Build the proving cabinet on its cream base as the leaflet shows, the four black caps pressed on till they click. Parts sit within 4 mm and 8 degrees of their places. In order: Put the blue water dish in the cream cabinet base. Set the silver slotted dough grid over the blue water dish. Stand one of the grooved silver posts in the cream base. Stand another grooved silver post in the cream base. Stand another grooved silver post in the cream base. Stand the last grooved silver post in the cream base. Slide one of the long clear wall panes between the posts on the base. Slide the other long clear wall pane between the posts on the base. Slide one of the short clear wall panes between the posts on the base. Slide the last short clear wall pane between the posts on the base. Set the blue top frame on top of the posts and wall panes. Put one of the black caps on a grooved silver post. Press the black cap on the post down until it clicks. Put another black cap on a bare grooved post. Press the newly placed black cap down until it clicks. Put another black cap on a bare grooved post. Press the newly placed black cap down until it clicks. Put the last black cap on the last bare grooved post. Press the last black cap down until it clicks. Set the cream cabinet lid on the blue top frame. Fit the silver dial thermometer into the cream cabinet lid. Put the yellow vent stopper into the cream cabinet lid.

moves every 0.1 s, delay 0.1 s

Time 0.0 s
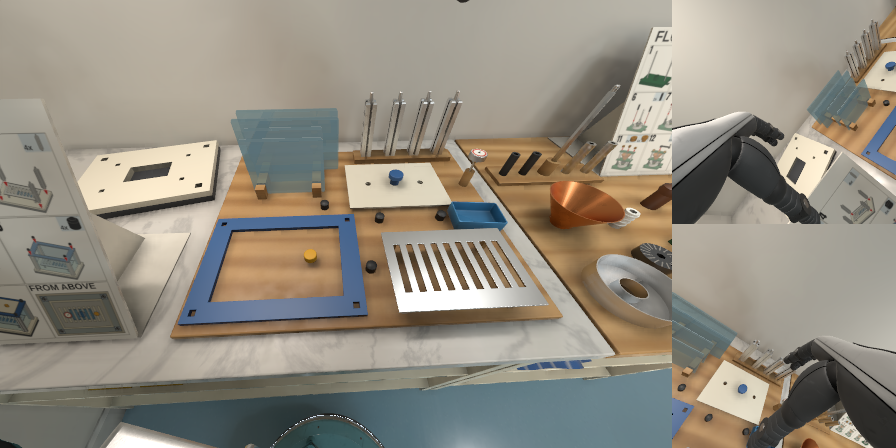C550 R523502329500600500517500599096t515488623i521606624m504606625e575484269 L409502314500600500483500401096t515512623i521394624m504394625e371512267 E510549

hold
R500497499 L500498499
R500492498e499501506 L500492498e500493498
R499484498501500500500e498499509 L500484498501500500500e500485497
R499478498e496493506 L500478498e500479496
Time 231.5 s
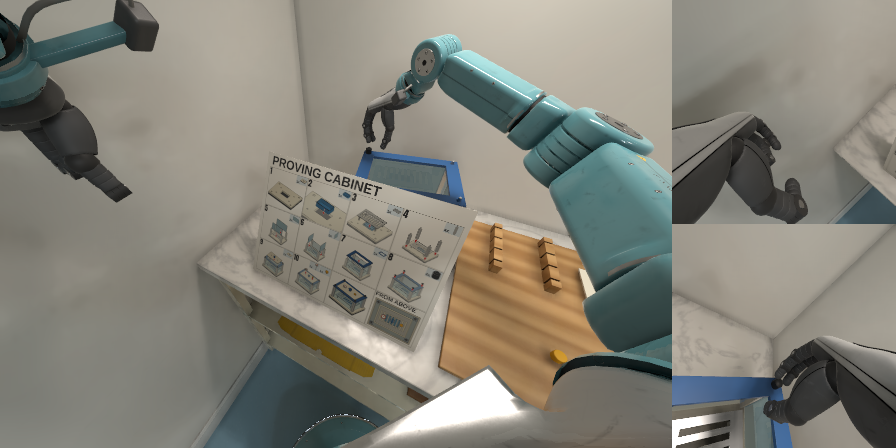C546 R524569401500600501439499579032t515523625i524570625m507570625e581538326 L430540308500600500584500446030t516484607i516422607m506456574e395491246 E478546

R501503492499492500500
hold
hold
hold
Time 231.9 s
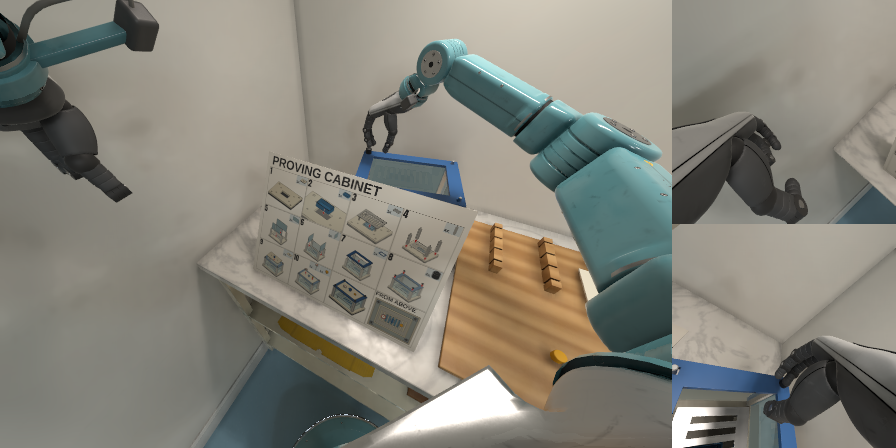C546 R525570398500600500432500574032t515523625i524570625m507570625e583539325 L430540308500600500584500446030t516484607i516422607m506456574e395491246 E478546

B498499496
B491496486
B483493473
B474490460
B467488448
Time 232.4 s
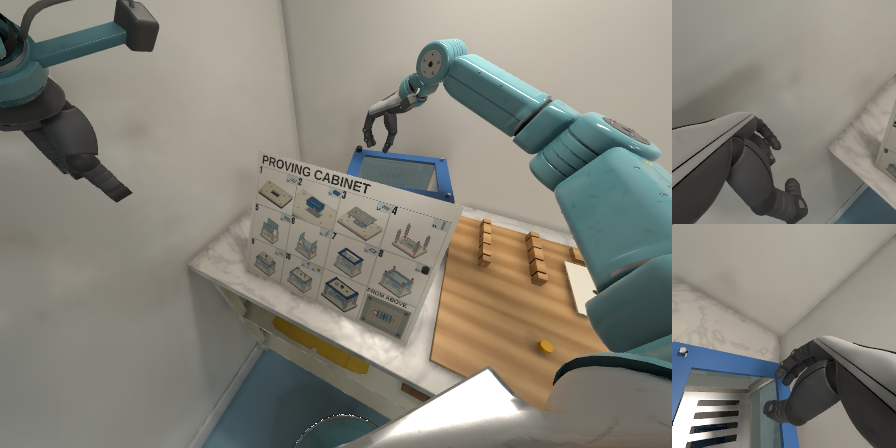C546 R525570398500600500432500574032t515523625i524570625m507570625e584539325 L430540308501600500584499446030t516484607i516422607m506456574e396491246 E478546

R501500499 B461486439
B458485432
B455484428
B454484427
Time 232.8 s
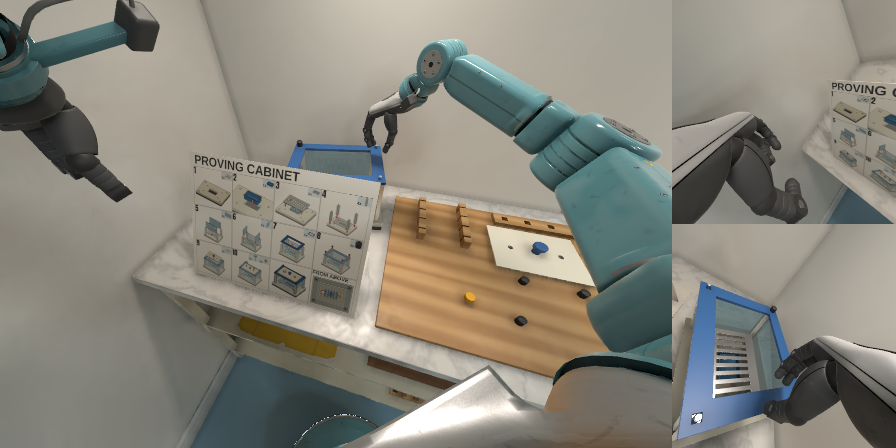C546 R525570398500600500433500574032t515523625i524570625m507570625e583539325 L430540308500600500584500446030t516484607i516422607m506456574e396491246 E478546

B455484429
B457485433
B462486439
B468488448
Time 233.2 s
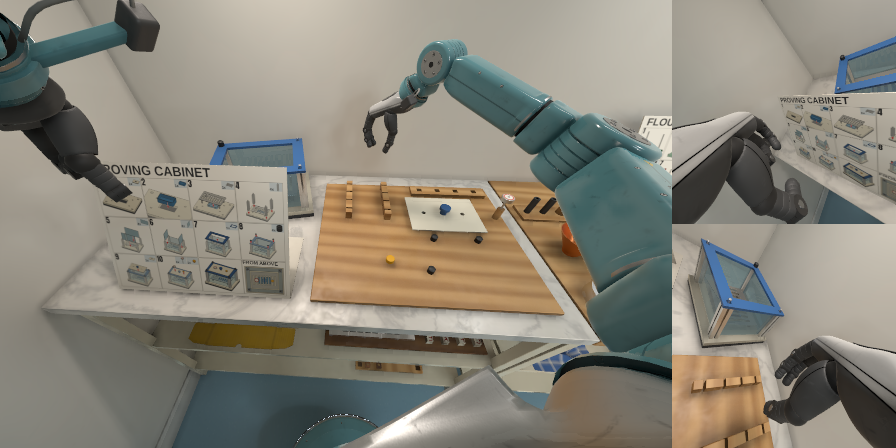C546 R525570398500600500432500574032t515523625i524570625m507570625e583539325 L430540308500600500584500446030t516484607i516422607m506456574e395491246 E478546

B475490459
B482493472
B491496485
hold
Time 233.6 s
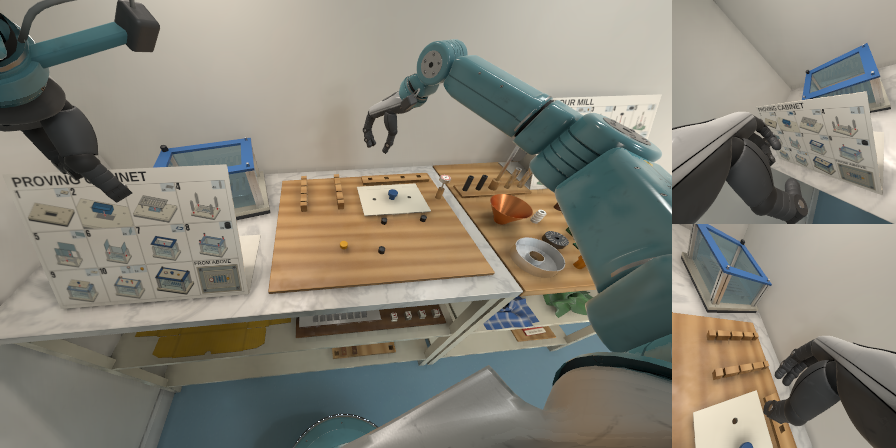C546 R524570398499600500432499574032t515523625i524570625m507570625e583539326 L429540308500600500584500446030t516484607i516422607m506456574e395491246 E478546

hold
hold
hold
hold
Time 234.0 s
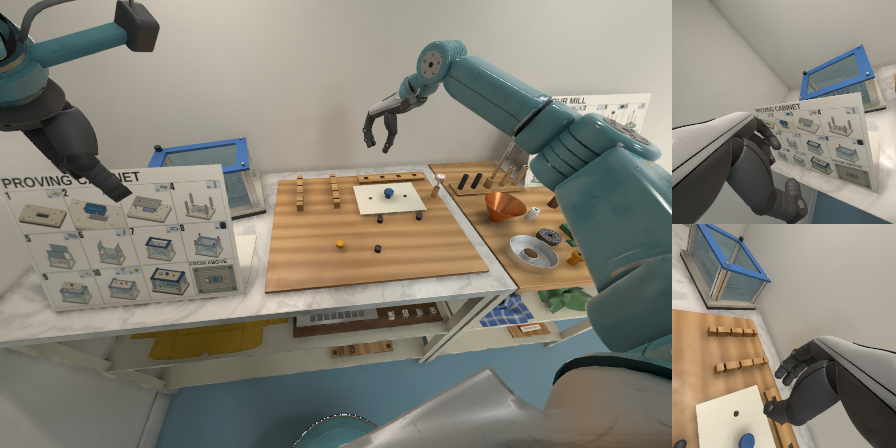C546 R525570398500600500432500574032t515523625i524570625m507570625e583539325 L430540308500600500584500446030t516484607i516422607m506456574e396491246 E478546

hold
hold
R501506496500496500500
R502514492500492500500
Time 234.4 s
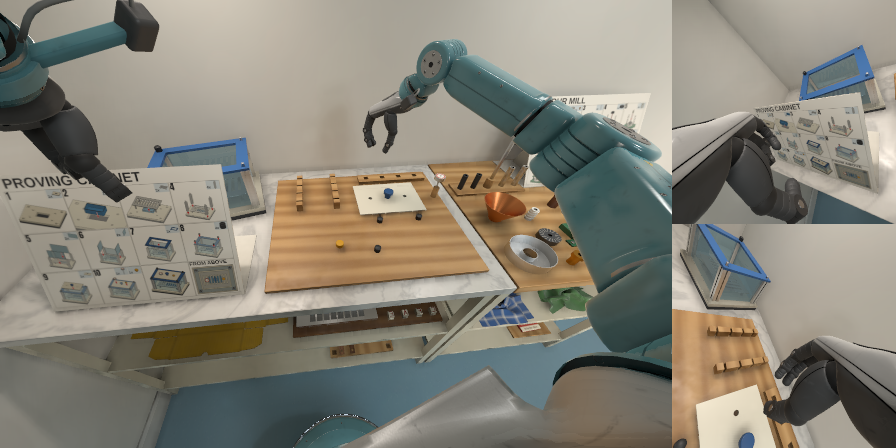C546 R525570398500600500432500574032t515523625i524570625m507570625e583539325 L430540308500600500584500446030t516484607i516422607m506456574e396491246 E478546

R504523487500489500500
R504528484500486500500
R505532482500483500500
R505534481500481500500
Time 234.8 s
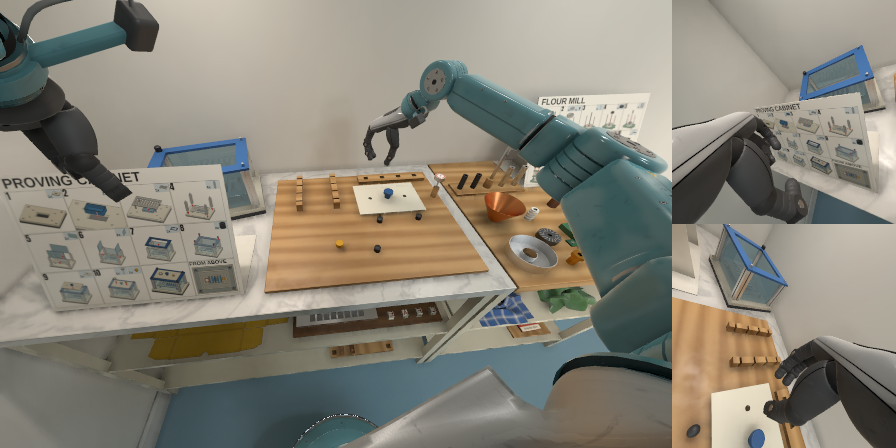C546 R526579393500600500422500562032t515523625i524570625m507570625e588544323 L430540308500600500584500446030t516484607i516422607m506456574e395491246 E478546

R505535480499481500500
R505535480499482500500
R505532482500483500500
R504529484500484500500
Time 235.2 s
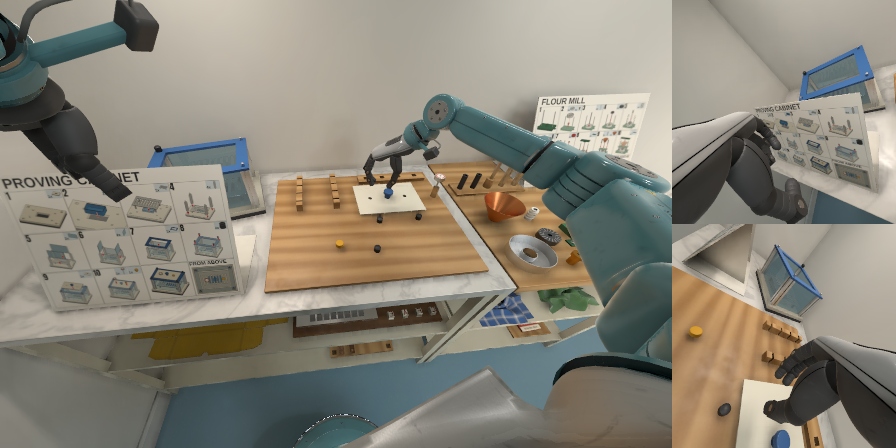C546 R528594385500600500408500539032t515523625i524570625m507570625e592550320 L430540308500600500584500446030t516484607i516422607m506456574e395491246 E478546

R503524486500487500500
R503520489499490500500
R502514492499493500500e501502499
R501510495500495500500
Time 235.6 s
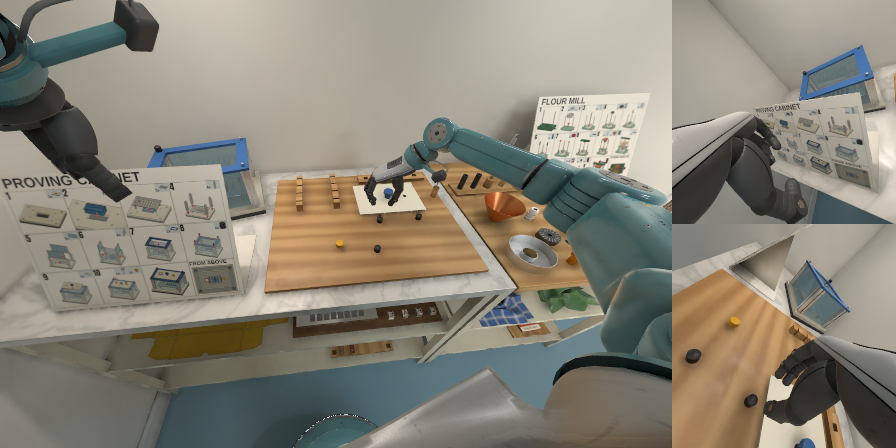C546 R530604379500600500402500520032t515523625i524570625m507570625e593555318 L430540308500600500584500446030t516484607i516422607m506456574e395491246 E478546

R501504498500497500500
R501502499
hold
hold
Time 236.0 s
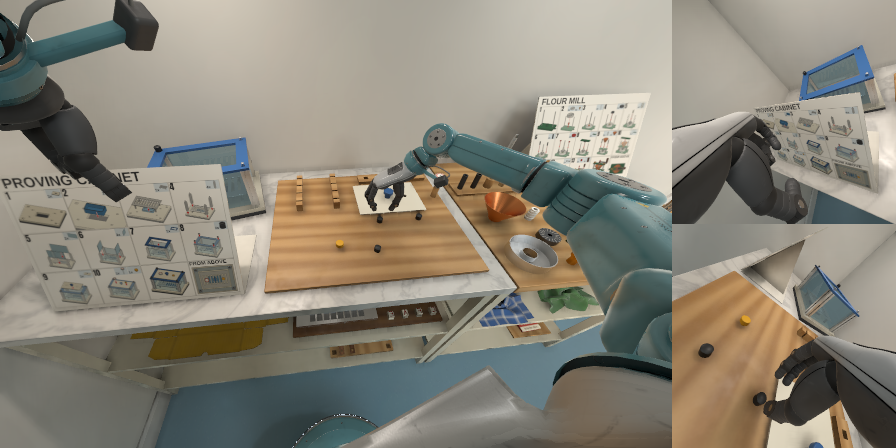C546 R530607378500600500401500515032t515523625i524570625m507570625e593555318 L430540308500600500584500446030t516484607i516422607m506456574e395491246 E478546

hold
hold
R499500500
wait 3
R500508500
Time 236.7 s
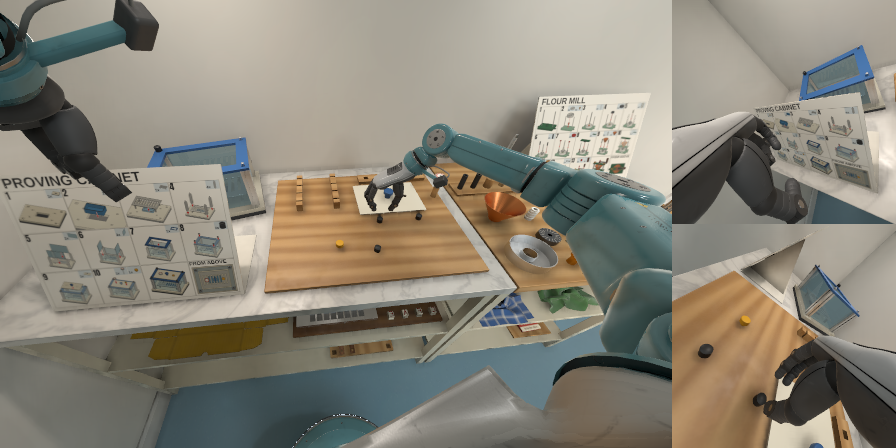C546 R530607378500600500401500515032t515523625i524570625m507570625e593555318 L430540308500600500584500446030t516484607i516422607m506456574e396491246 E478546

R500516501
R500521501
R500521500501500500500t500504500i500497500m500497500
R500518500t500506500i500495500m500495500
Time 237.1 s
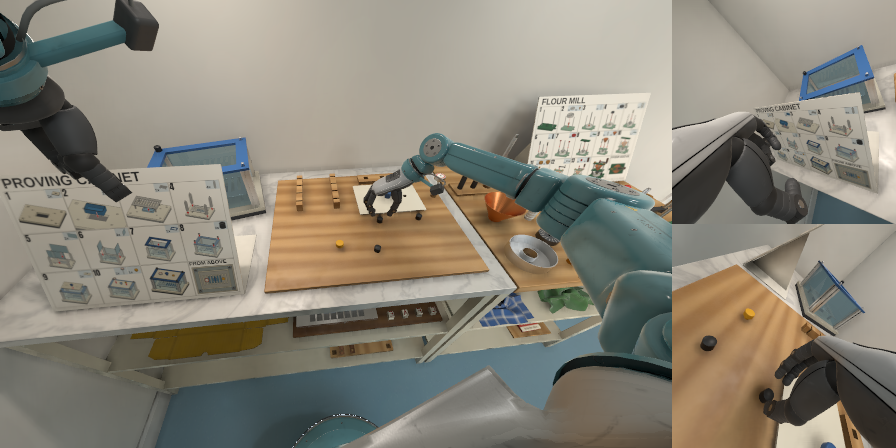C546 R530614378500600500401500515032t515523625i524570625m507570625e592557318 L430540308500600500584500446030t516484607i516422607m506456574e396491246 E478546

R501513500i500495500m500495500
R501507500t500505500i500495500m500495500
Rt500505500i500495500m500495500
Rt500505500i500495500m500495500
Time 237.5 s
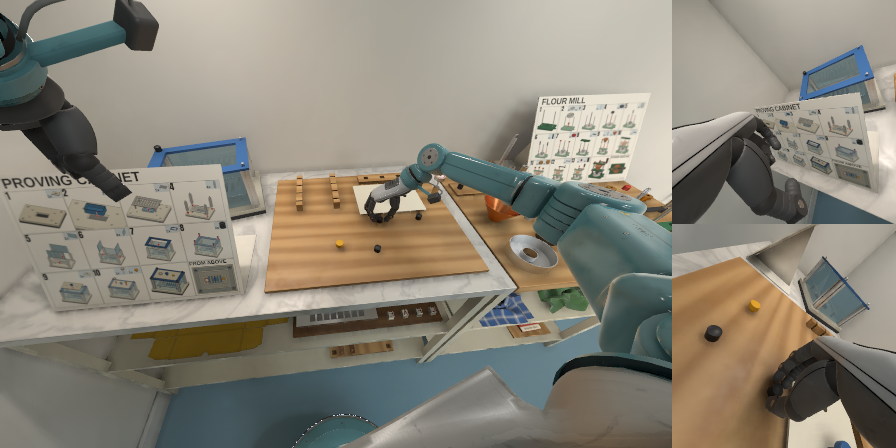C546 R530618378500600501401500515019t515530625i524564626m507564625e592560318 L430540308500600500584500446030t516484607i516422607m506456574e396491246 E478546

Rt500505500i500494500m500495500
Rt500505500i500494500m500494500
Rt500502499i500498499m500499499
Rt500506498i499498499m499498499
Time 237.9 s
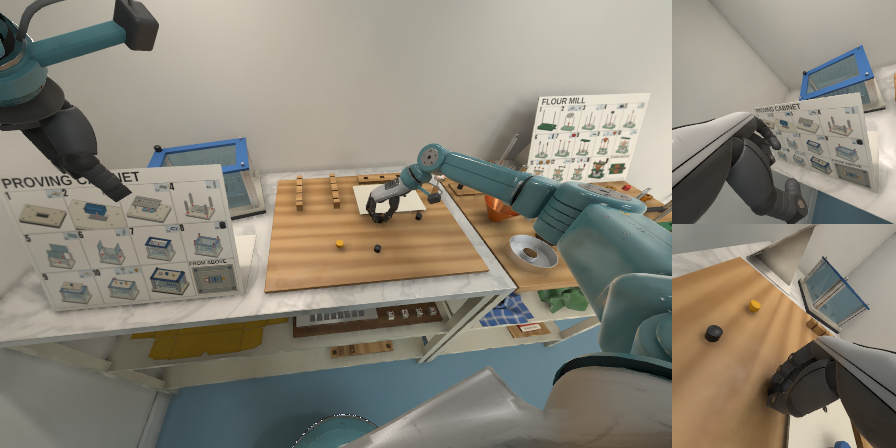C546 R530618378500600501401500515012t515532625i524559626m507559626e592560318 L430540308500600500584500446030t516484607i516422607m506456574e396491246 E478546

Rt501511496i499496498m499497498
Rt501512496i499495498m500495498
Ri499494498m500495498
R500498500t501510497
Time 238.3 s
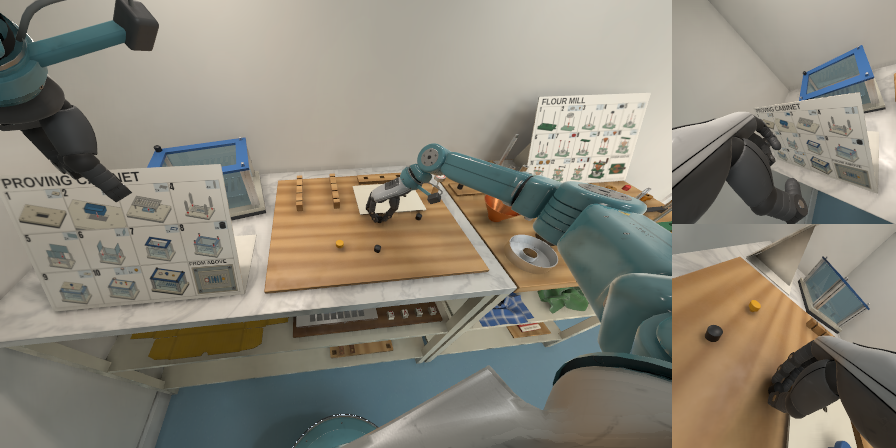C546 R530618378500600501401500515009t515535624i524560625m506559625e592560318 L430540308500600500584500446030t516484607i516422607m506456574e396491246 E478546

R500489501
R501477501
R503466502500501500500
R506458504500503500500
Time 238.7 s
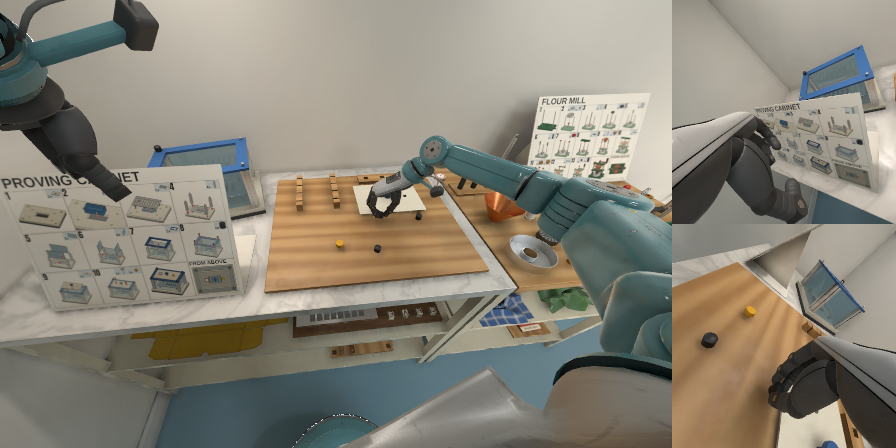C546 R531612378500600501401500515009t515535624i524559625m506559625e593558318 L430540308500600500584500446030t516484607i516422607m506456574e396491246 E478546

R508454506500504500500e505479502
R510452507499504500500
R511452507499504500500
R511455507500504500500
